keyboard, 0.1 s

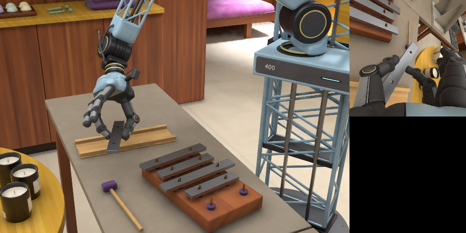R -162 571 1124, 7 57 -82, -74 -52 -43, 101, tips 0 -34 176, 30 90 178, 0 90 178, -30 3 173. Camera 682, 0 43 90, 100 0 0

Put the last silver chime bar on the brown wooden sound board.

> d15 r3 s13 e3 x15
